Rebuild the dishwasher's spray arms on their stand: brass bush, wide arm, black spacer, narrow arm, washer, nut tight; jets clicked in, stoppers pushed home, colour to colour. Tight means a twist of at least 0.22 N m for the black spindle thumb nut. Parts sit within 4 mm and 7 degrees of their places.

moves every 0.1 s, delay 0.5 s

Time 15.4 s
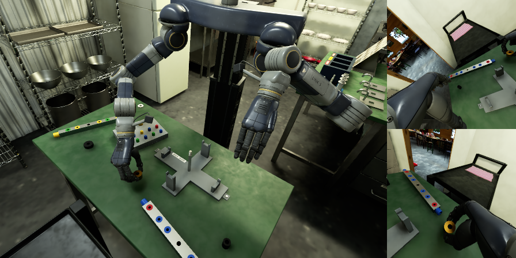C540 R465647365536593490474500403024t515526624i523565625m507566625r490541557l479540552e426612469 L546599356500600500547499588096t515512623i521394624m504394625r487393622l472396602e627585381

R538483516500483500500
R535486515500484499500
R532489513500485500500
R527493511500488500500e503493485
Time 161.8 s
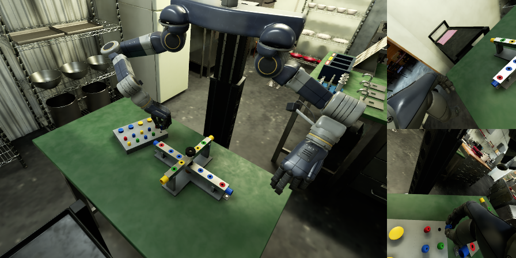C540 R476648429500600498599500517005t516536624i524557625m506555625r490541557l479540552e414594489 L571615335499600500575500566037t515479625i523428625m506427625r490460566l479461560e638598402

R529479463495485497500t502521492i498488495m500490495r500501499e523490448
R529480463495485496500e527490451
R529485462495484496500e531490454
R530493461495484496500e537493456
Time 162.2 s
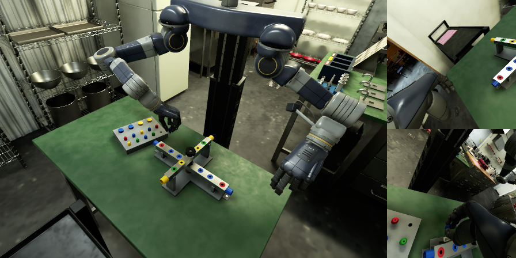C540 R489637411505599491592499540005t516536624i524557625m506555625r490542556l478541551e417591458 L571615335499600500575500566037t515479625i523428625m506427625r490460566l479461560e638598402

R529504463496485495500e540499462
R524519469497487496500e538504471
R518529476497490497500e532508480
R510532486498494498500e522511490
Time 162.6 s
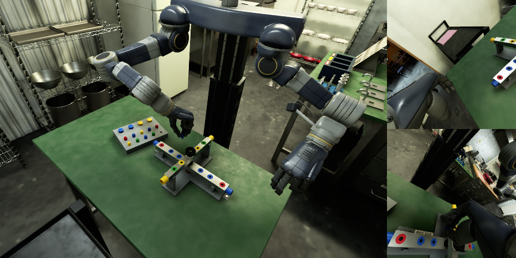C540 R502628394513598487580497560005t516536624i524556625m506555625r490543556l478542551e429586436 L572615335499600500575500566037t515479625i523428625m506427625r490460566l479461560e638598402

R504528494498497499500
R501521499
R500515501
R500509501
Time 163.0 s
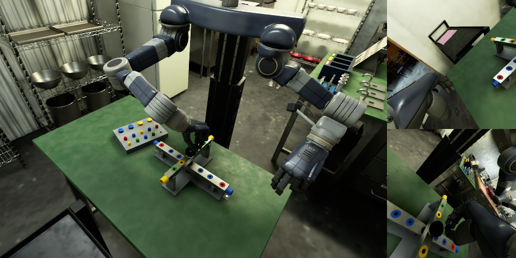C540 R514631379522597486566496575005t516536624i524556625m506555625r490543556l478542551e442586424 L572615335499600500575500566037t515479625i523428625m506427625r490460566l479461560e638598402

R499504501
R499501501
hold
hold
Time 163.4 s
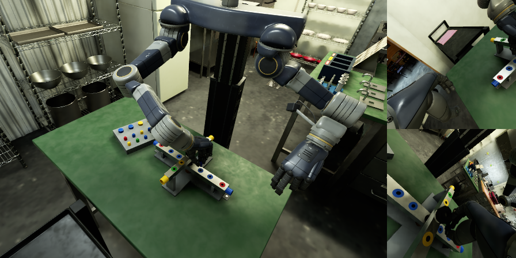C540 R517644374525596485561497579005t516536624i524556625m506555625r490543556l478542551e449591421 L571615335499600500575500566037t515479625i523428625m506427625r490460566l479461560e638598402

hold
hold
hold
R499499502
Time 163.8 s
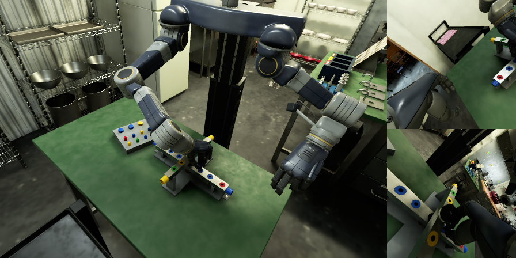C540 R517646374524596485561497579005t516536624i524556625m506555625r490543556l478542551e450592421 L572615335499600500575500566037t515479625i523428625m506427625r490460566l479461560e638598402

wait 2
R500501502
R501503502500499500500
R501504502
R500504501
R498502502501500501500
R498501503502500502500
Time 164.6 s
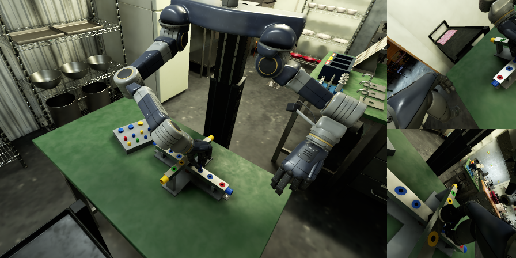C540 R517646374524596485561497579005t516536624i524556625m506555625r490543556l478542551e450592422 L572615335499600500575500566037t515479625i523428625m506427625r490460566l479461560e638598402

R500501501505500507500
R502501499509500512500
R504502498510500514500
R504503498509500514500
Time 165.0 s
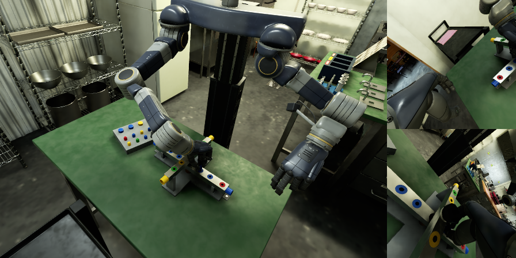C540 R517648374524596485560497580005t516536624i524556625m506555625r490543556l478542551e450593421 L572615335499600500575500566037t515479625i523428625m506427625r490460566l479461560e638598402

R502502500506500508500
hold
R499499502
hold
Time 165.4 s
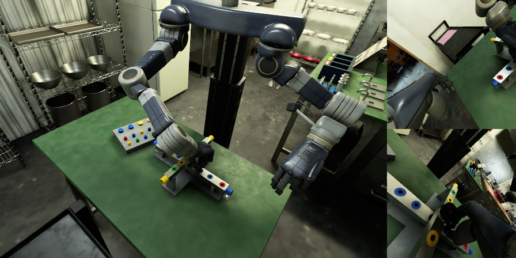C540 R518648374513599495561496579005t515536624i524556625m506555625r490543556l478542551e460589416 L572615335499600500575500566037t515479625i523428625m506427625r490460566l479461560e638598402

R499499502500500501500t502516494i498492497m499492496
R499501502t501505498i499497499m500497499
Rt500499500i500501500m500501500
R499501502t500498500i500502500m500502500
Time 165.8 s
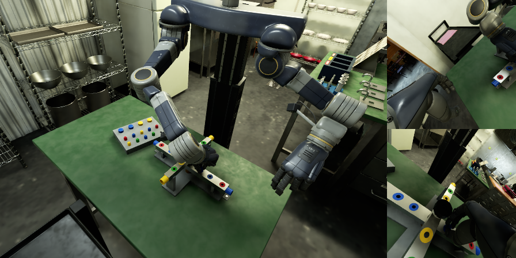C540 R518649373503600502561496579005t515536624i524556625m506555625r490543556l478542551e466588414 L572615335499600500575500566037t515479625i523428625m506427625r490460566l479461560e638598402

Rt500498500i500504500m500504500
Rt500497500i500504500m500504500
R500498501t500493500i500508500m501510500r500499504l500499504
R500493501t500495500m500508500l500499503e500493498
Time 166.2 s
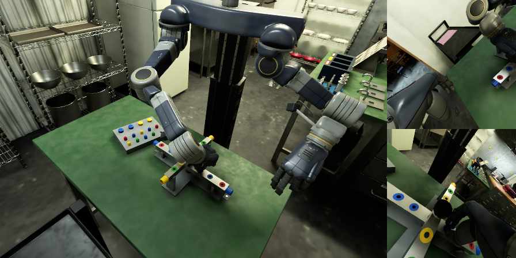C540 R518649373502600503561497579006t515535624i524556625m506555625r490543556l478542551e466588413 L572615335499600500575500566037t515479625i523428625m506427625r490460566l479461560e638598402

R500488501m500505500r500498506l501498505
R498489497r500499503l500499502
R497491493l500500502
R497495490r500500502l500500502
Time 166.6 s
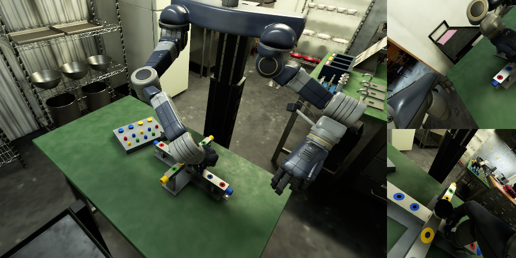C540 R518649374502600503561497579014t515531624i524561625m506560625r490543556l478542551e466588413 L571615335499600500575500566037t515479625i523428625m506427625r490460566l479461560e638598402

R497499490
R498501495r500500502l501500502
R499502500r500500502
R499504502r500500502l501500501
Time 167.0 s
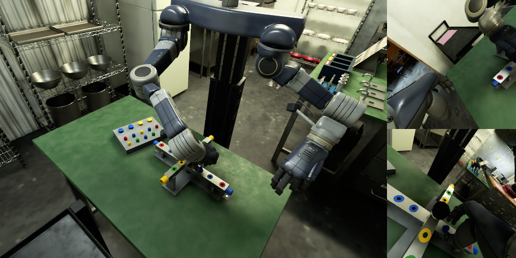C540 R517645372502600502561497579025t515527624i524566625m506567625r490541562l478540556e467585412 L572615335499600500575500566037t515479625i523428625m506427625r490460566l479461560e638598402

R499505502r500500502l500500501
R499505501
R499506501l500499501
R499508500
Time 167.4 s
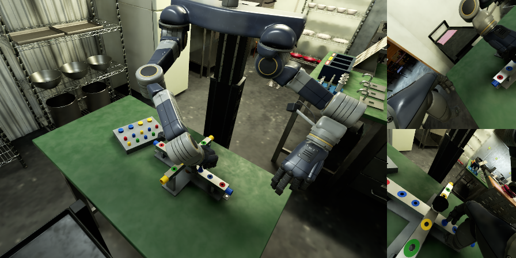C540 R517645368502600503561496579025t515527624i524566625m506567625r490541564l478540558e471584411 L572615335499600500575500566037t515479625i523428625m506427625r490460566l479461560e638598402

R498510499i499501501
R497512499
R497514499
R498514499i500502502
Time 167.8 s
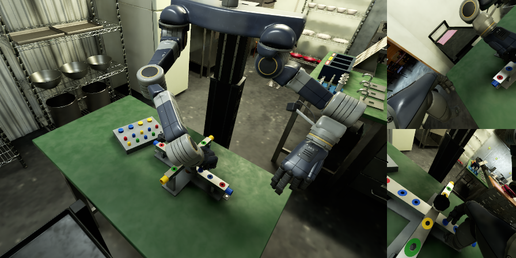C540 R517646368503600503561496579025t515527624i524566625m506567625r490541566l478540559e472585411 L572615335499600500575501566037t515479625i523428625m506427625r490460566l479461560e638598402

hold
hold
R498510499t500495500i500508502m500504500
R498505499i500509502
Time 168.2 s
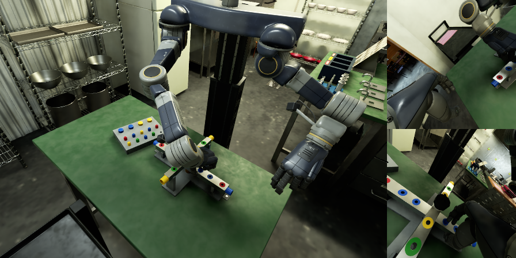C540 R516647368503600504561495579025t515527624i523566624m506567625r490540566l478539560e474585411 L572615335499600500575501566037t515479625i523428625m506427625r490460566l479461560e638598402

R497494500498501501500i500509501
R497481503498502500500t500499500i500508501
R492467509498505500500i500501500e466487505
R485461516499509501500i500497499e456484509
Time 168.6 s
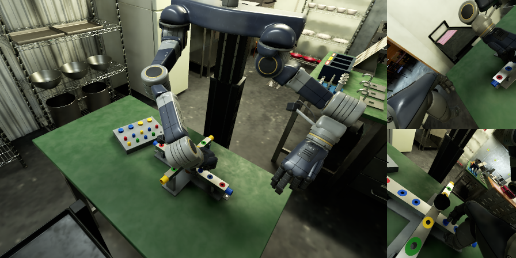C540 R516647368503600504561494579024t515527624i523566625m506567625r490540566l478539560e475585411 L572615335499600500575501566037t515479625i523428625m506427625r490460566l479461560e638598402

R478467522499514500500i500496499
R473477526500517500500
R471487527500518500500
R472495527500518500500e454506534
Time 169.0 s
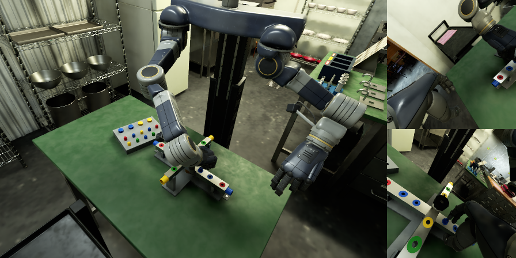C540 R515641368503600503563496578036t515522624i523575626m506571625r490540566l478539560e466582412 L572615334499600500575500566037t515479625i523428625m506427625r490460566l479461560e638598402

R472501528500518500500e459507536
R472505528500518500500e463510540
R472507527500518500500e467511543
R471508527501518500500e471509545
